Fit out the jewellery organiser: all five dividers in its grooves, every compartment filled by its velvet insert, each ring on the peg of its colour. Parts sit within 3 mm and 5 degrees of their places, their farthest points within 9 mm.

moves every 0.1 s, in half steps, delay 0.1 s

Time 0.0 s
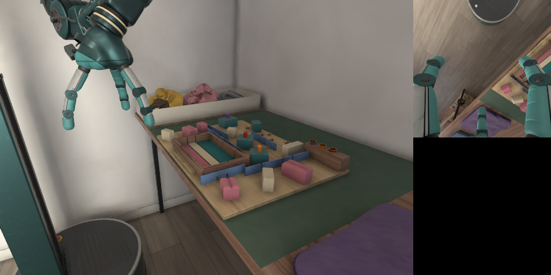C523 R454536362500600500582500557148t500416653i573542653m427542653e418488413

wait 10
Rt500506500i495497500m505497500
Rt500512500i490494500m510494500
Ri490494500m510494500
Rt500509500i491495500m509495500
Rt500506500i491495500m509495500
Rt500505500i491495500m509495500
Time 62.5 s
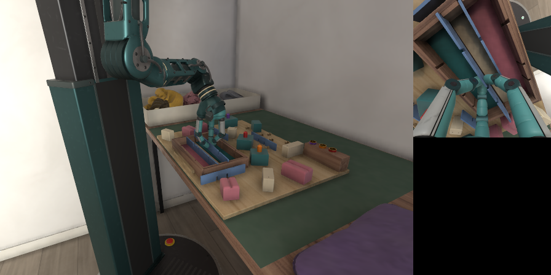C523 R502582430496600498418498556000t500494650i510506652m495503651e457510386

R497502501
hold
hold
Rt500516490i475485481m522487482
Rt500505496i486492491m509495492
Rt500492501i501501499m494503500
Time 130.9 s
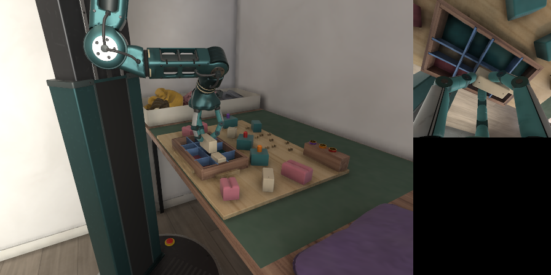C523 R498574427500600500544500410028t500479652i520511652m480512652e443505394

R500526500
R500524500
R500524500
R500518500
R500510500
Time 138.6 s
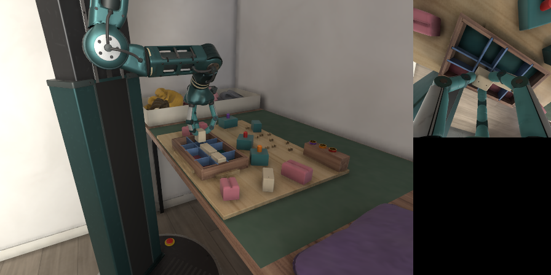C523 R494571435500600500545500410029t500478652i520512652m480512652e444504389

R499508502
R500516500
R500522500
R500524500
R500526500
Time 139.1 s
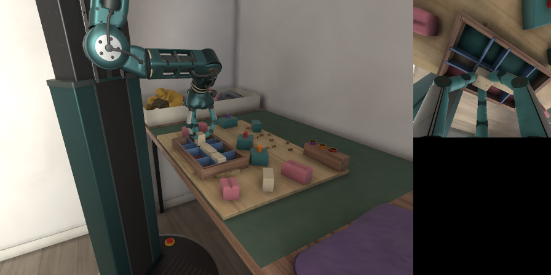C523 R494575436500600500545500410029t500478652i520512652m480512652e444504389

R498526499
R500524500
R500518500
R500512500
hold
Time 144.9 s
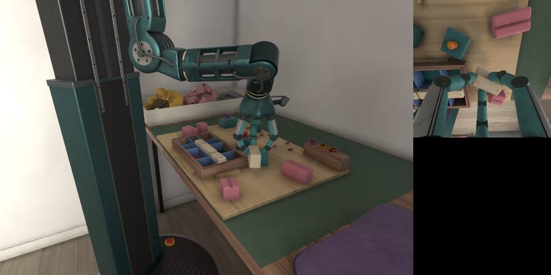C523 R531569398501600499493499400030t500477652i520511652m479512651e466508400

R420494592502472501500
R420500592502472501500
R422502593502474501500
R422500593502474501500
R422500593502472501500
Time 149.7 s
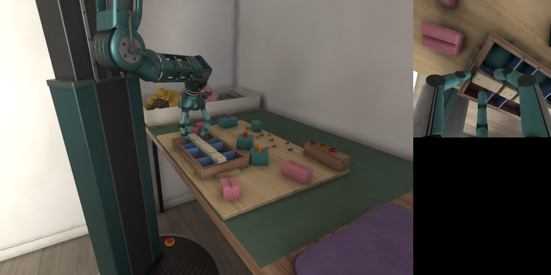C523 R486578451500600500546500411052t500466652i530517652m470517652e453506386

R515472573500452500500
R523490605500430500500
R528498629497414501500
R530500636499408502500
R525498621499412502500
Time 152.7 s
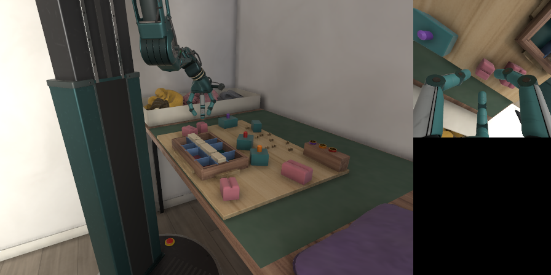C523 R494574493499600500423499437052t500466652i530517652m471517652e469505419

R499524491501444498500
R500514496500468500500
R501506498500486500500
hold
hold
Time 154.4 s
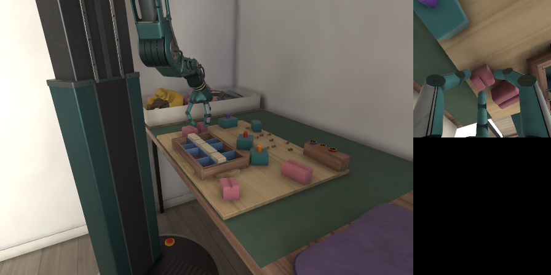C523 R494583491500600500450500413052t500466652i530517652m471517652e469506415

hold
Rt500503500i498499500m502499500
Rt500505500i493496500m504498500
Rt500505500i496498500m504498500
Rt500505500i496498500m504498500
Rt500505500i496498500m504498500
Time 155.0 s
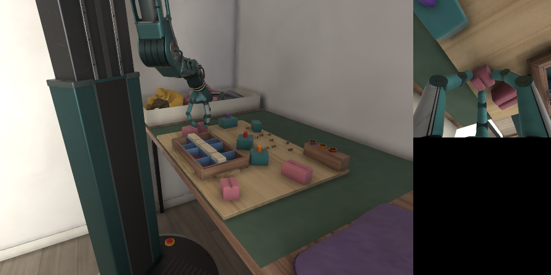C523 R494583491500600500450500413043t500471652i526515652m474515652e469506415

Rt500501500m501499500
Rt500504498i495497498m505497498
Rt500508497i490494496m511494496
R500498500t500510496i489494495m512493495
R499490497500502500500t500507497i492495496m510494496
R498476488500508500500
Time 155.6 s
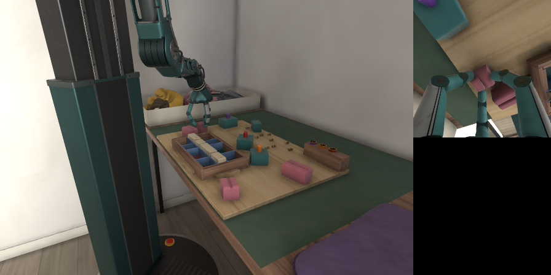C523 R494583491500600500450500413038t500473652i523513652m476514652e469506415

R496448464500526500500
R490428435500548500500t500507498i492495497
R486432405500572500500t500509497i490494496m511493495
R484450385500588500500t500510497i489494496m512493495
R483474376497596501500i488493495m513492494
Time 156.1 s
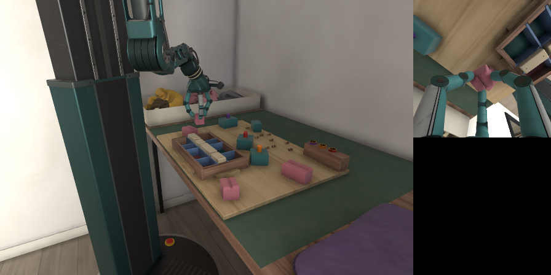C523 R491569475500600501419500441038t500473652i523513652m476514652e465508402

R483492376497598501500
R483500376497600501500t500510496
R483502376498598499500
R485508387498588499500
R487514403497574501500
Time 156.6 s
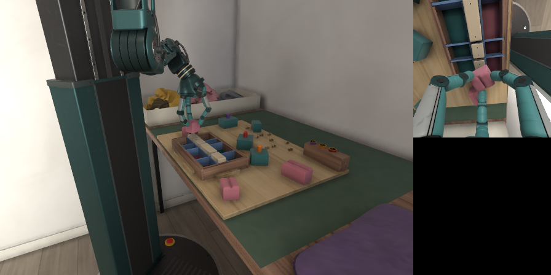C523 R487567443500600501403500526037t500473652i523513651m476514652e463506382

R490518435497550501500
R495520465496528500500
R498514488
hold
R500500500
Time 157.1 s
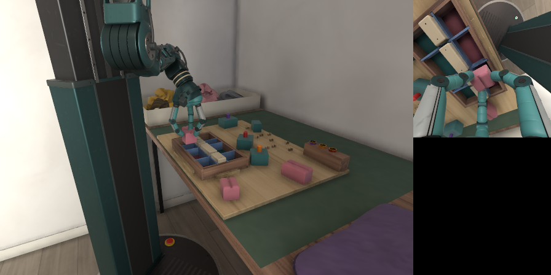C523 R485571431500600500417500555037t500473652i523513651m476514652e462504376

R498500499500500500500
hold
R500500500
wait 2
Rm512492494
Rm512491494
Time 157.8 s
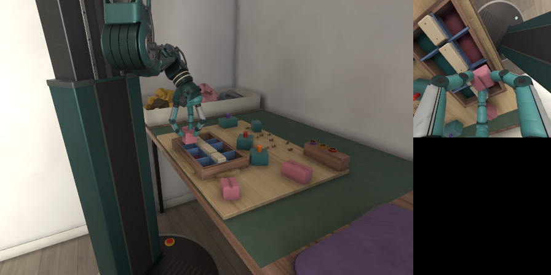C523 R485571431500600500417500555037t500473652i523513651m476514652e462504376

R500504500i489493496m512491495
R500508500m512491495
R500516500m512491495
R500522500i489493495m512491494
R500528500m512491495
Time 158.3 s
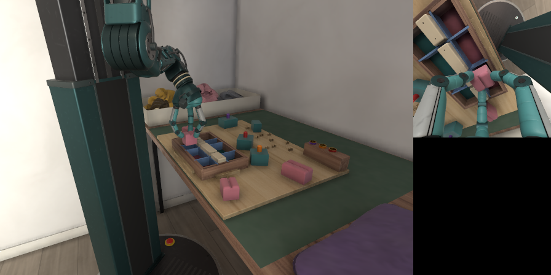C523 R485572431500600500417500555037t500474652i523513652m476514652e462504376

R500528500m512491495
R500526500m512491495
R500524500m512491494
R500520500m512491494
R500512500m512491494
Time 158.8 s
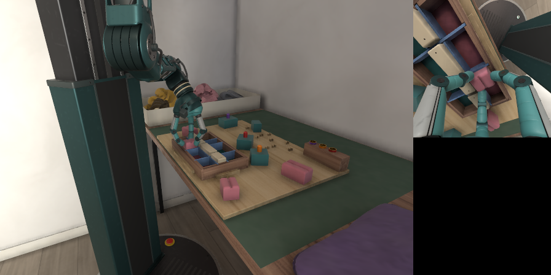C523 R485580431500600500417500555037t500474652i523513652m476514652e462505377

Rm512491495
Rm512491495
Rm512491495
Rm512491495
Rt500508497i492495496m509493496
R500502500t500503499i497498499m503498499
Rt500499500i501500500m499500500
R500502500t500499500m499501500
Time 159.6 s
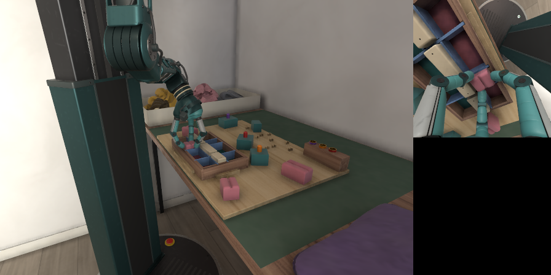C523 R485581431500600500417500555038t500473652i523513652m476514652e462505378

Rt500498500i502501500m498501500
Rt500498500i502501500m498501500
Rt500494500i506503501m494503501
Rt500492500i509505501m491505501
Ri510506501m490506501
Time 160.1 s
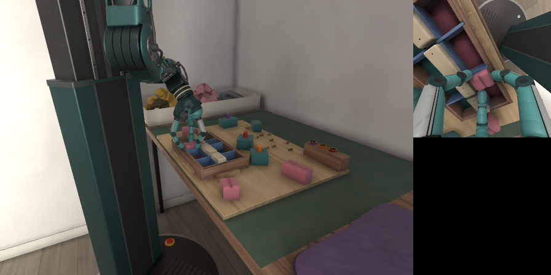C523 R485581431500600500417500555045t500469652i526515651m473516652e462505378

Rt500493501i510506501m494503501
Rt500495501i508505501
Rt500496501i501500500m496502501
Rt500496501i497498500m496503501
R502504501t500499501i499500500m498501501
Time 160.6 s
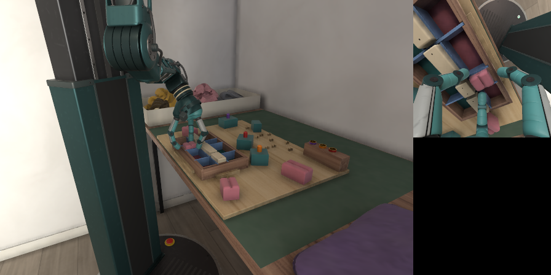C523 R485581431500600500416500555060t500463652i536521652m469518652e462505378

R502502501t500503499i496498499m504498499
R502492501t500507498i492496498m508495498
R502480505502498501500i493496498m507496498
R499464519500492500500t500497501i501500501m496502501
R496460540500482500500
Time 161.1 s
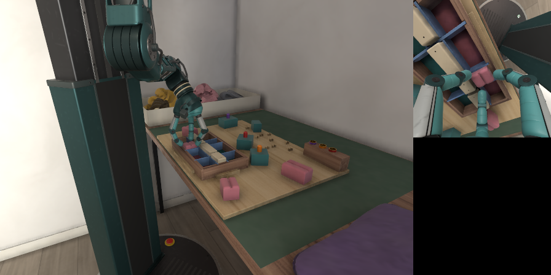C523 R485578431500600500416500554045t500469651i528516651m475514650e462505377

R493474578500464500500
R490490611500450500500
R487498633500442500500
R487502638500438500500
R488512625500442500500
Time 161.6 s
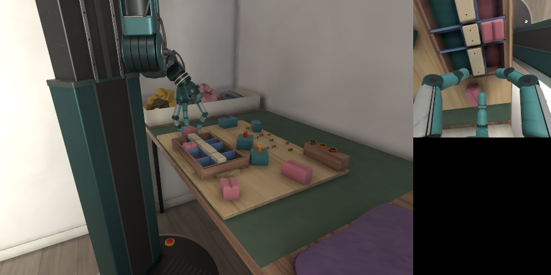C523 R483574457500600500401500517058t500463652i532518653m468519652e465507392

R490522606502452501500
R492520570502468501500
R496510535502482501500
R500504511
hold
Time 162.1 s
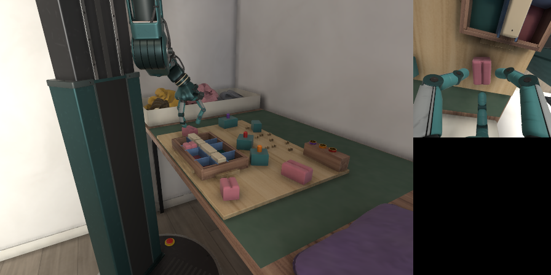C523 R481577478500600500401500484058t500463652i532518653m468519652e465507410

hold
hold
hold
R498504499
R498512499
R500522500
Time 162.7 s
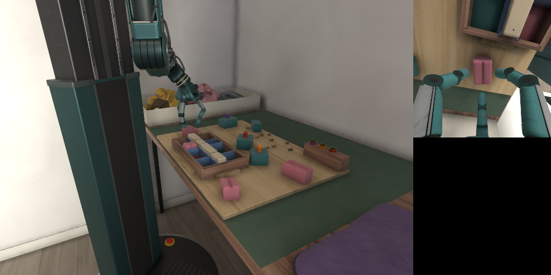C523 R481578478500600500401500484058t500463652i532518653m468519652e465507410

R500528500
R500524500
R500514500
R501506498
hold
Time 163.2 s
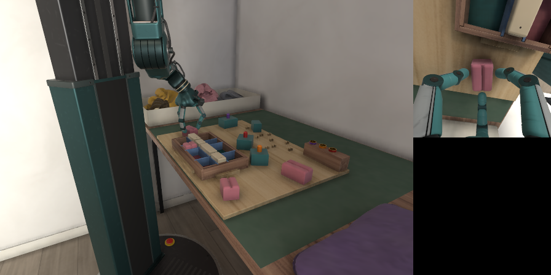C523 R481583478500600500401500484058t500463652i532518653m468519652e465507411

hold
R500500500
Rt500503500i497498500m502499500
Rt500505500i495497500m504498500
Rt500505500
Rt500505500i495497500m504498500
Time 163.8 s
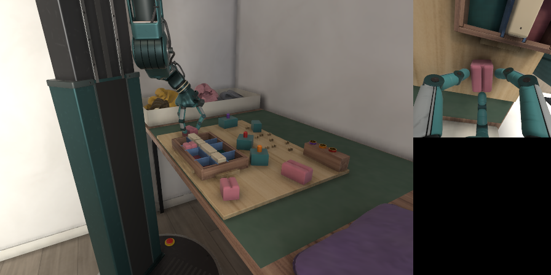C523 R481584478500600500401500484054t500465652i530517653m469518652e465507411

Rt500505500i496498500m504498500
Rt500500499i499500500m504498500
Rt500504499i494497498m504497499
Rt500508497i489494495m509495496
R500498500t500513496i484491493m513492494
R499490497
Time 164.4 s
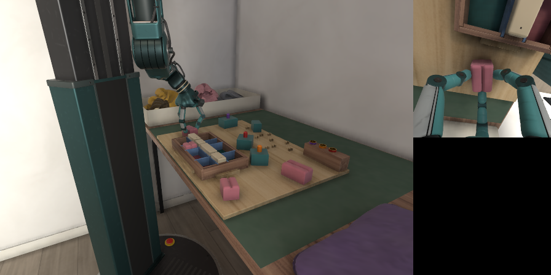C523 R481584478500600500401500484046t500469652i526515652m473516652e465507411

R499476491500502500500i486492495m512493496
R498448469500506500500
R497422440500512500500
R493424404500518500500
R490440379500522500500
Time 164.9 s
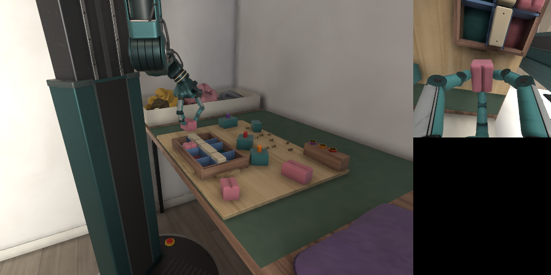C523 R480571469500600501400500490045t500469652i526515652m474515652e465508403

R491476381498522499500
R494510402497518501500
R496526438497510501500
R499526471500504500500
R499518493500502500500
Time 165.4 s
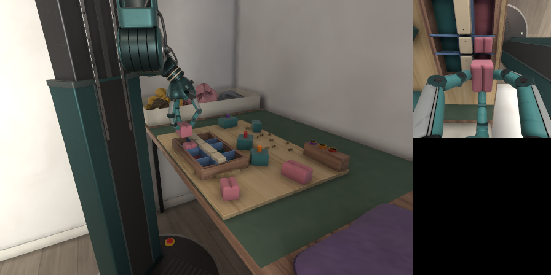C523 R478569444500600500400500505045t500469652i526515652m474515652e467505380

hold
R500500500
hold
hold
hold
